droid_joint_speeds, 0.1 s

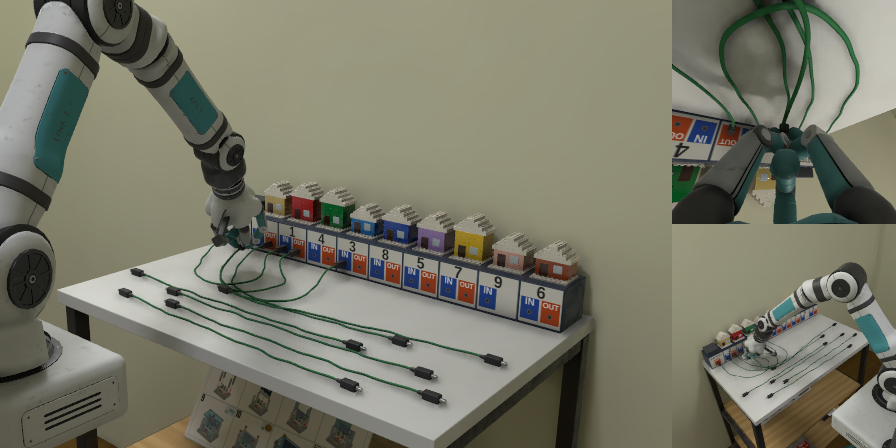R joints -17 28 102 20 19 -65, 686 228 54, 46 26 -85, 31 85 43, 17, tips 0 13 126, -13 9 108, 9 7 143, 15 -19 82, -9 -6 143. Torso joints 541. Base. Camera -357 -831 504, 76 60 -27, 62 -78 2

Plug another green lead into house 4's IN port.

[0.03, 0.02, 0.00, -1.28, -0.13, 1.80, 0.86, 0.000, 0.000, 0.000, 0.000, 0.000, 0.000, 0.000, 0.000, 0.000, 0.000, 0.000, 0.000, 0.000, 0.000, 0.000, 0.000, 0.000, 0.000, 0.00]
